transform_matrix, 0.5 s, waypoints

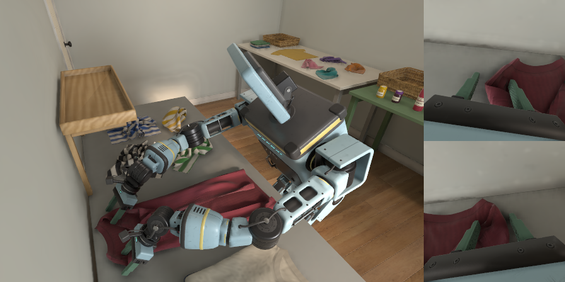R 814 -103 819, 68 10 -73, 14 -99 0, 62. L 796 117 820, 64 -10 -76, -15 -99 1, 63. Base. Camera 740 658 1611, -35 -75 -56, -90 43 0
right matrix: 0.723 0.143 0.676 0.814 0.105 -0.990 0.097 -0.103 0.683 0.000 -0.730 0.819; gripper: 0.062
left matrix: 0.756 -0.149 0.638 0.796 -0.108 -0.989 -0.103 0.117 0.646 0.008 -0.764 0.820; gripper: 0.063
base: 0.000 0.000 0.000

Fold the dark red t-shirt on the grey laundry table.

right matrix: 0.725 0.142 0.674 0.814 0.105 -0.990 0.096 -0.104 0.681 0.002 -0.732 0.816; gripper: 0.049
left matrix: 0.757 -0.148 0.637 0.797 -0.108 -0.989 -0.102 0.118 0.645 0.008 -0.764 0.820; gripper: 0.050
